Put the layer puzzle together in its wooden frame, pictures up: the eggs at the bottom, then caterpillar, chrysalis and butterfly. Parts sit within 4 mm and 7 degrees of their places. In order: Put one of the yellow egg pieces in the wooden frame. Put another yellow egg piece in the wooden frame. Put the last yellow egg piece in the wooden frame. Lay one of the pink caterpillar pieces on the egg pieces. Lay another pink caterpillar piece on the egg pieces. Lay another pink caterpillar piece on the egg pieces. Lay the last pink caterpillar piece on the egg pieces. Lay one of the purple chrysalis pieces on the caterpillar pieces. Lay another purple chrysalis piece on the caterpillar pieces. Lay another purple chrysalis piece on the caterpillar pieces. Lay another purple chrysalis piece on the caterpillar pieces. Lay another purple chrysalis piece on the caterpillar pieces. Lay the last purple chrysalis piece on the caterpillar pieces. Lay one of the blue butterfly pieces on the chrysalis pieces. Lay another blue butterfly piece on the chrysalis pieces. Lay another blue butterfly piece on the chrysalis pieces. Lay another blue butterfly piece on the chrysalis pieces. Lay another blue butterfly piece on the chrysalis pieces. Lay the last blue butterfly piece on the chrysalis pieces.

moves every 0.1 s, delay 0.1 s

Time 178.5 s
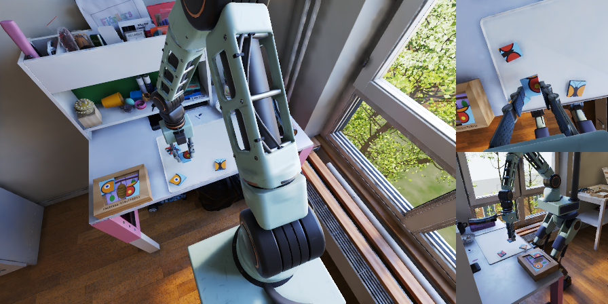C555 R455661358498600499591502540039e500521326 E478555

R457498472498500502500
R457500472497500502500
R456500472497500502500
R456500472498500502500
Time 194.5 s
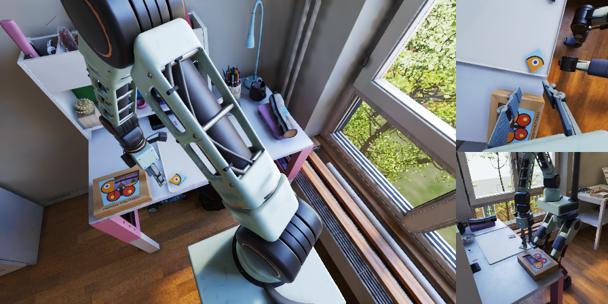C555 R437662337503600496577495436055e477520309 E478555

R552500521501480500500
R552500521501481501500
R553500522500480501500e537494516
R551500521500480501500e537496516
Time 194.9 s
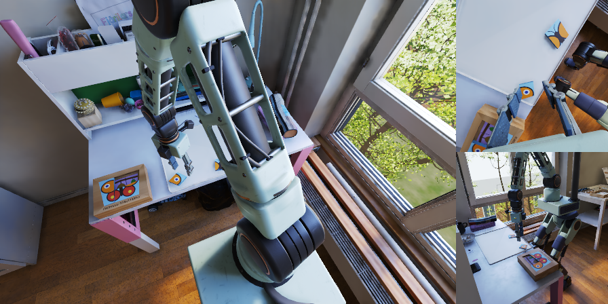C555 R457662345503600498591497458055e491516315 E478555

R552501522500480501500e537497514
R550503520501481501500e536500512
R544508517501484500500
R534513513500487500500
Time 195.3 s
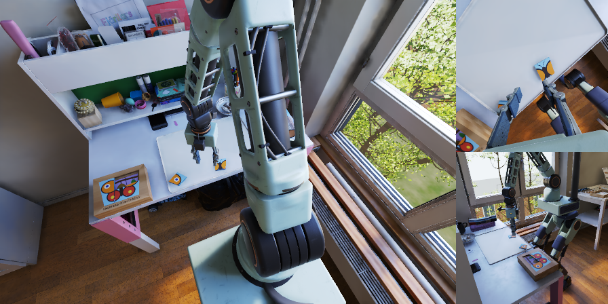C555 R482662355500600500599500490055e508515321 E478555

R520513509500492500500
R509509505500497500500
R503505501
hold
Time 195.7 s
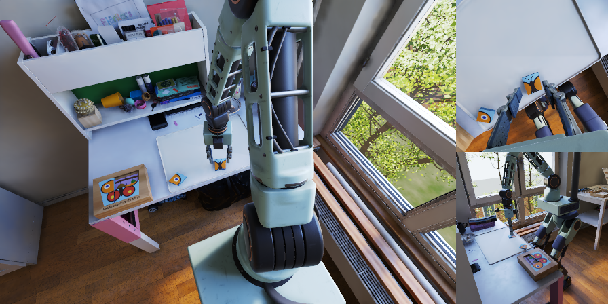C555 R492667359500600500600500503055e514518327 E478555

hold
hold
hold
hold
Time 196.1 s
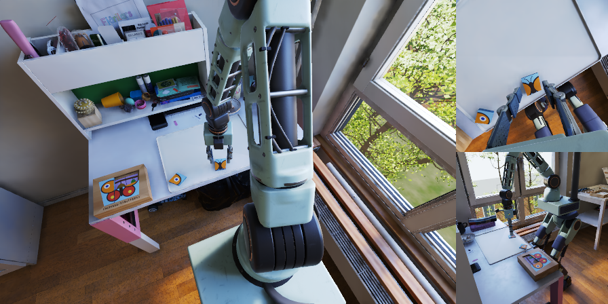C555 R493668359500600500600500502055e514519327 E478555

hold
R500504500
R500509501501499500500
R500513501
R500514500
R500510501
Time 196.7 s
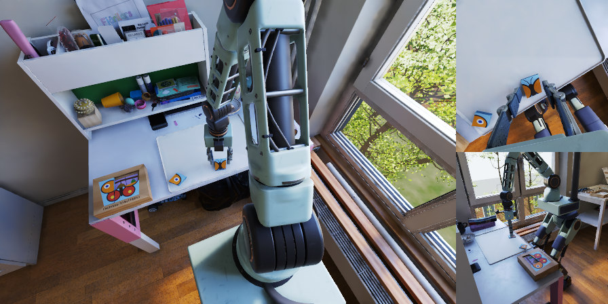C555 R493671359500600500600500503055e512521329 E478555

R500506501
hold
hold
R500500500500500501489
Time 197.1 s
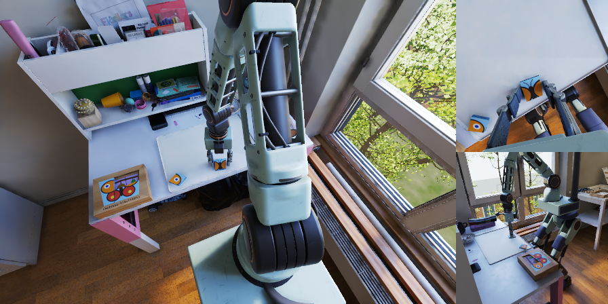C555 R493674360500600501600500503055e511523331 E478555

hold
hold
hold
hold
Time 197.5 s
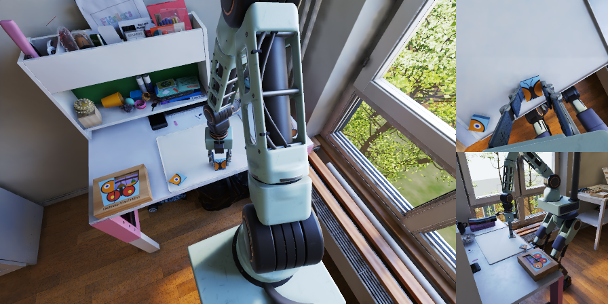C555 R493674360499600501600501503046e512523331 E478555

R500500500500500500496
hold
hold
R499493499
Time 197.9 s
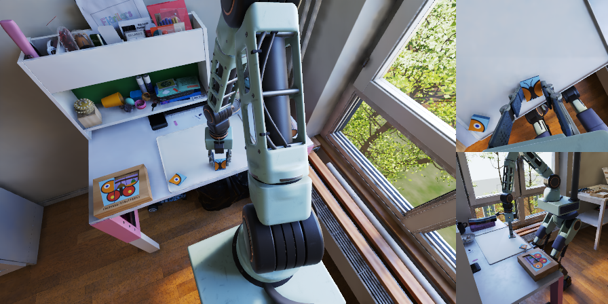C555 R493674360499600501600501503046e512523331 E478555

R497485499
R489474497
R478469494501498500500
R466475491501497500500
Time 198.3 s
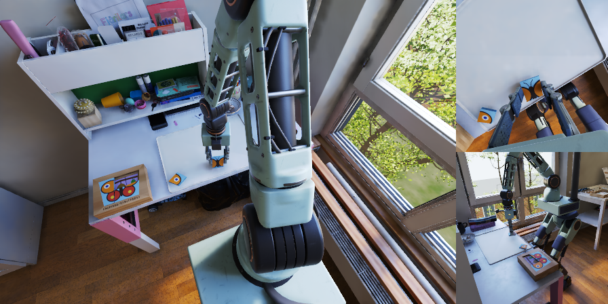C555 R490668359499600501600501503046e512518326 E478555

R456486489501496501500
R451495488501496501500
R450499487501496501500
R450501487501496501500
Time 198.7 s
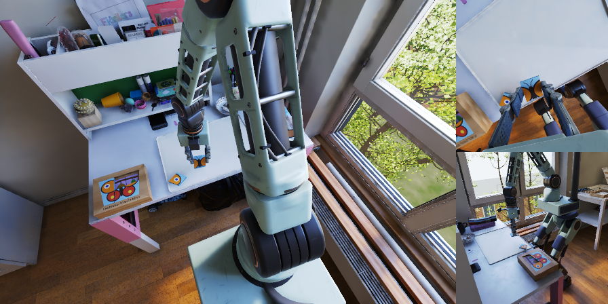C555 R470660354499600503600501509046e504515319 E478555

R450500488501496502500
R449500487501496502500
R450500487501496502500e478508498
R451500487501496502500
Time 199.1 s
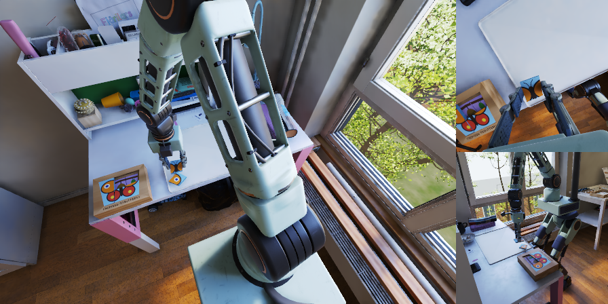C555 R448661348497600504599502515046e492517317 E478555

R450500487501496502500
R449500486501495502500
R449500487501495502500
R450500488501496502500
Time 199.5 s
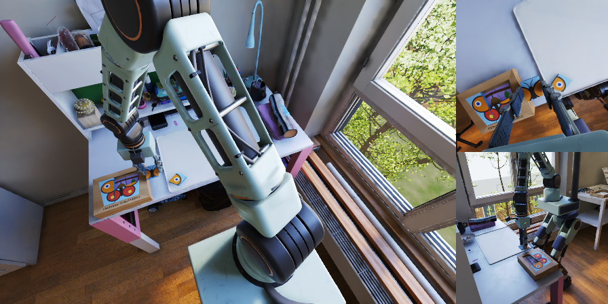C555 R427661342495600505597504522046e482521315 E478555

R450501487501496502500
R454503488501496501500
R460504490501497501500
R471503493501498502500
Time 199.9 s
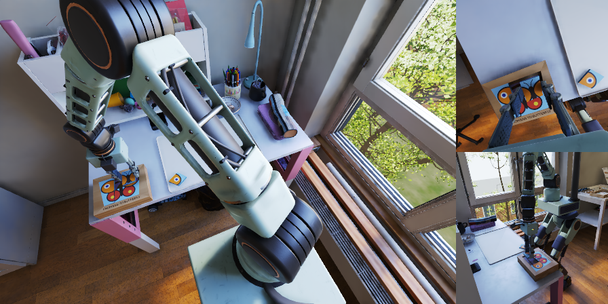C555 R408661337493600506596505527046e470528313 E478555

R482501495
R492499498500499501500
hold
hold
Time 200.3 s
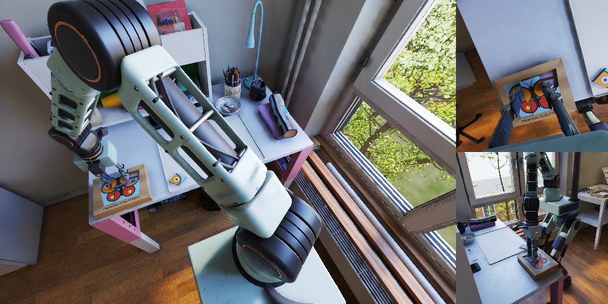C555 R399662335492599507595506529046e466531312 E478555

hold
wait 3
R500502500500500501500
R500504500
R500504501
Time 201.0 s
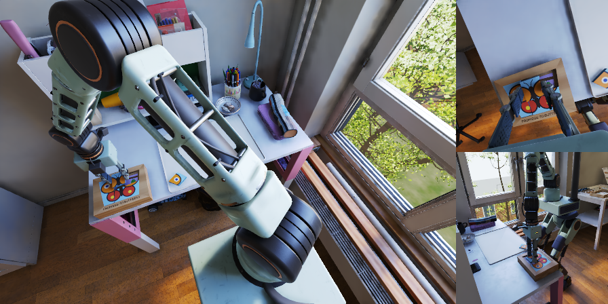C555 R399662335491599506595507529046e466531312 E478555

R500504500
R500503500
R500503500
R500502499
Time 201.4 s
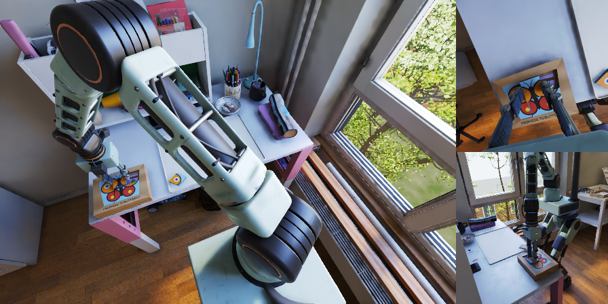C555 R399664335491599506595507529046e465532312 E478555

R500501498
R501501498499500500500
R500501500
R500502501497500500500
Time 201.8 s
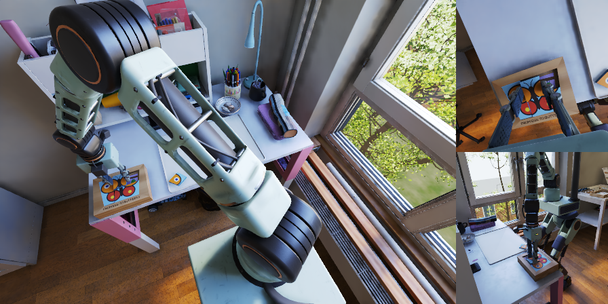C555 R399664335491599506595507529046e465532312 E478555

R499503502495500500500
R500504502495500500500
R499504502495500501500
R499502500
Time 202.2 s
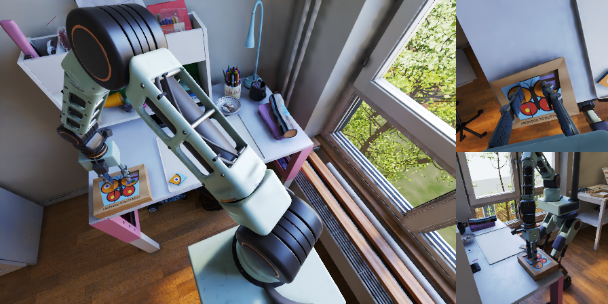C555 R399666335491600500595509529046e466535316 E478555

hold
R499500499
R500500500500500500510
R500500500500500500505
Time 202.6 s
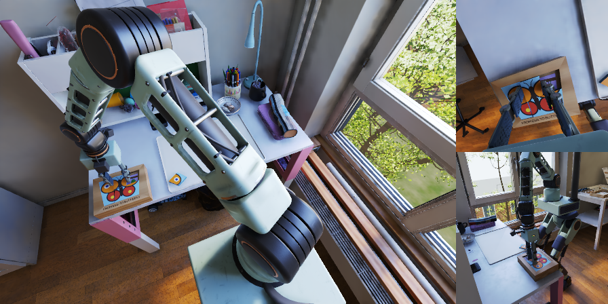C555 R399666335490599498595510529046e467536319 E478555

hold
hold
hold
R499500500
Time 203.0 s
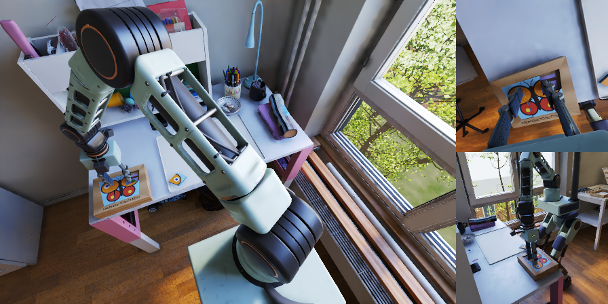C555 R398666335490599498595510529051e467536319 E478555

R498500500
hold
R500500500
hold
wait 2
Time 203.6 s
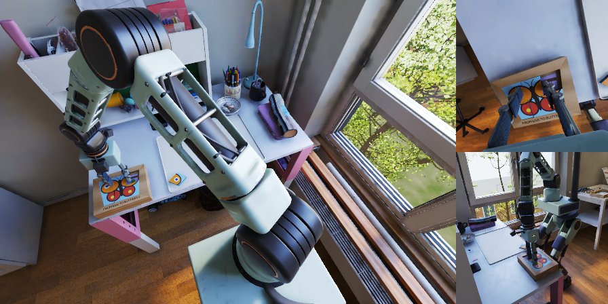C555 R398666335490599498595510529051e466536318 E478555

R500493500500500500506
R501486500
R503487500500499500500
R507495501500497499500
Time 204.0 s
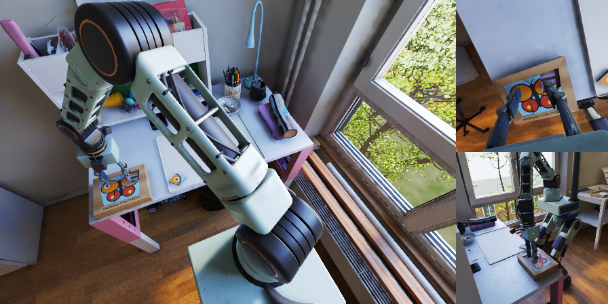C555 R398663335490599498595510529057e468534318 E478555

R518499503500491498500e512495508
R531500504500485498500
R543500506500480498500
R551500506501477498500
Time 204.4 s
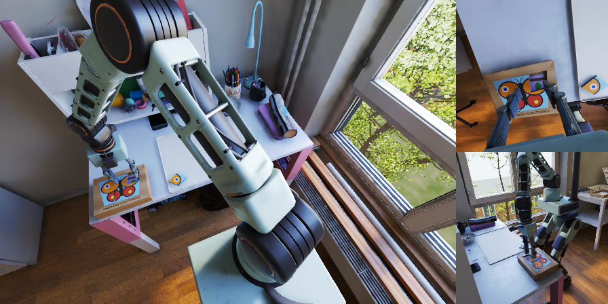C555 R408662337493600497589508544057e473532320 E478555

R554500507501475497500
R555499507502474497500
R554500507502475497500
R554500507502475497500
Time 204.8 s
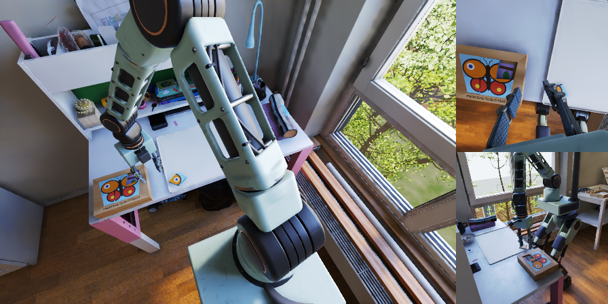C555 R428662339496600497571504571057e486525323 E478555

R544500506501480498500
R533500504501485498500
R520501503501490499500
R508503501500496499500
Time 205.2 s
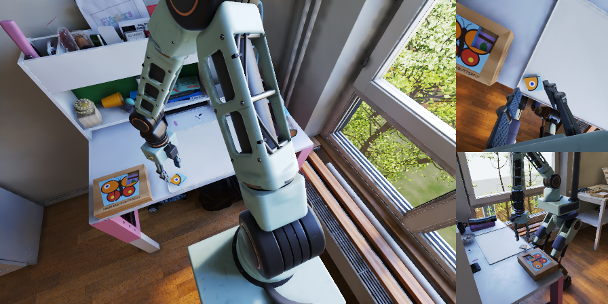C555 R449662342499600500544500590057e496520324 E478555

R503508500500499499500e499506506
R501513500
R500513500
R499510500
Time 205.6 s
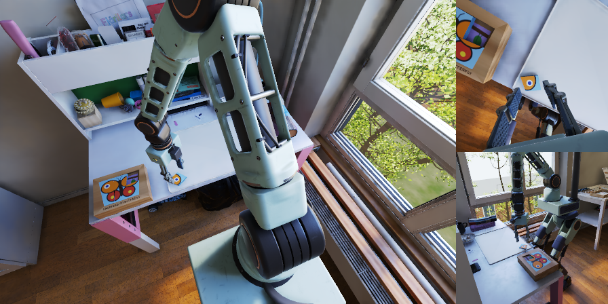C555 R451665342500600500542500591057e497522326 E478555

hold
hold
hold
R500500500
hold
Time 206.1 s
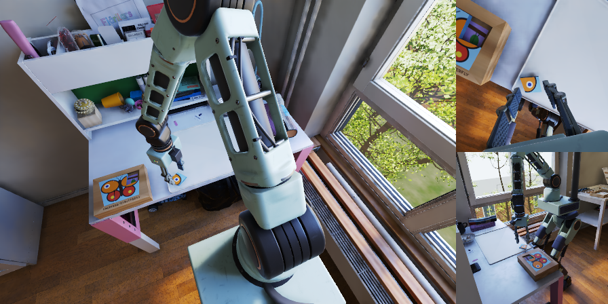C555 R450668342500600500542500591057e495523327 E478555

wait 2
R500505500
R500510500
R499513499500500501500
R499513499
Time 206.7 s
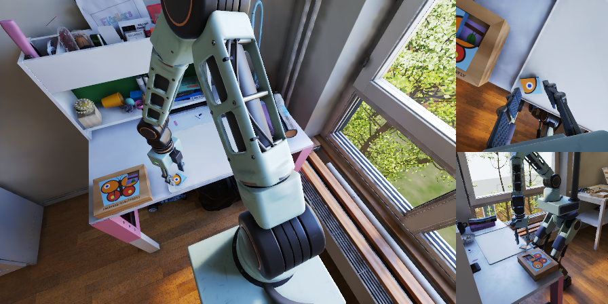C555 R450671342500600500542500591057e494525328 E478555

R500510500
R500506500
R500503500
hold
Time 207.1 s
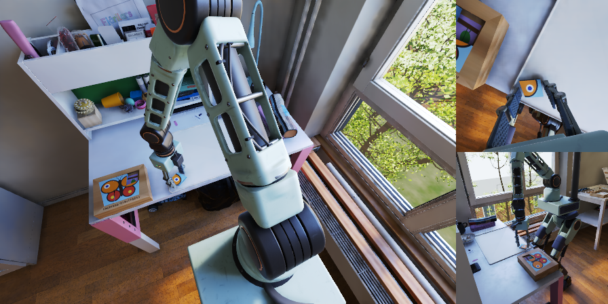C555 R450674342499600500542500591057e491527329 E478555

hold
R500499500500501500488
hold
R500500500
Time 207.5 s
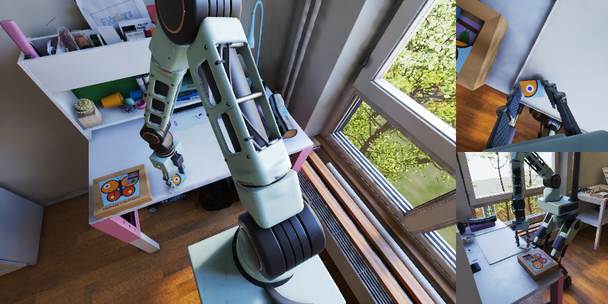C555 R450674342499600500543500590055e491527329 E478555

hold
hold
hold
R499493500500499500496
R496484500500497500500
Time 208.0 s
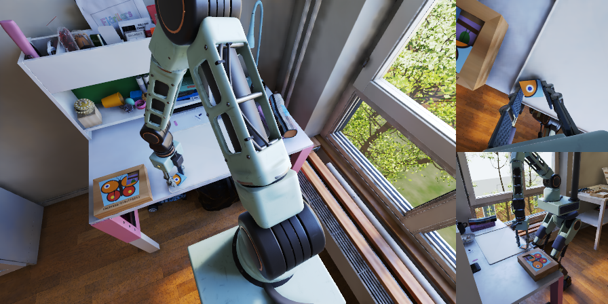C555 R450674342499600500542500591048e491527329 E478555

R487473499500492499500
R476468499500486498500
R463476498501479496500
R453488497501473496500
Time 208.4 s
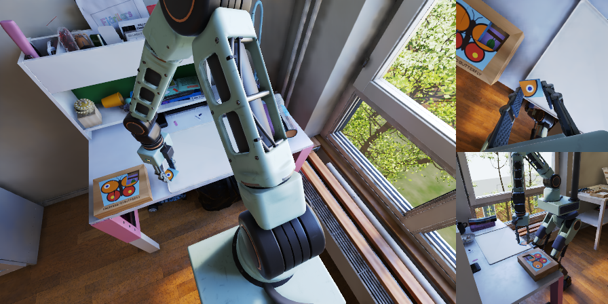C555 R443663342501600501528499596048e494523326 E478555

R447496496502469496500
R447499497503469496500
R450502497503471497500
R455505498503475498500
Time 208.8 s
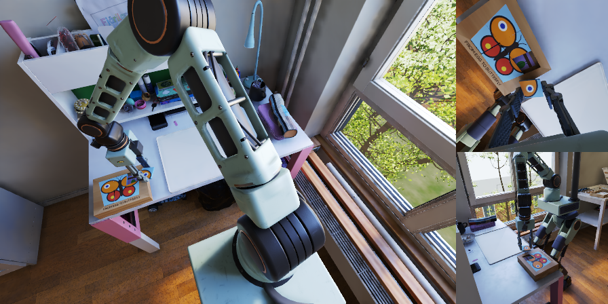C555 R423661340507600504489496599048e482531327 E478555

R468504498503481499500
R480501499502488500500
R491500500
hold
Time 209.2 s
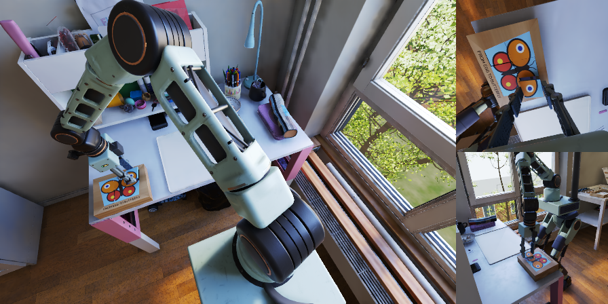C555 R408662339507599510460494591048e473538326 E478555

hold
R501499500500500500500
hold
R500500500
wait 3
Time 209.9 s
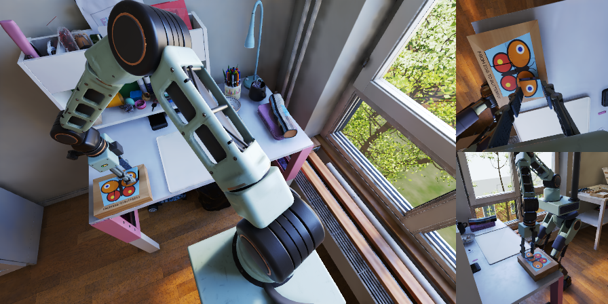C555 R408662339507599510460494591048e473538326 E478555

R500501500500500501500
R500503500
R500504500
R500504500
R500504500
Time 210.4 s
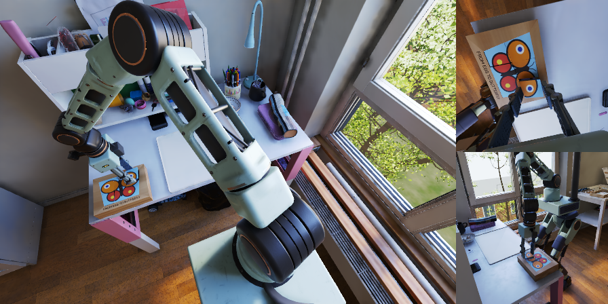C555 R408663339506599510460493591048e473538327 E478555

R500504500
R499503498
R499501497
R499500497499500501500
